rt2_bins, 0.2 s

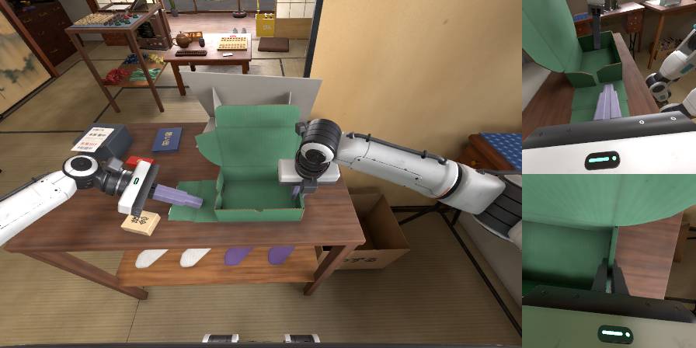R 482 -103 783, 22 0 -97, 1 -100 0, 9. L 448 174 797, 1 -87 -49, -100 1 -2, 0. Base. Head 0 50. Camera 147 0 1276, 64 0 -77, 0 -100 0

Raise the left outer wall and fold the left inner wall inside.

0 128 128 128 132 128 128 242 138 161 126 135 123 122 254 128 128 128 128 128
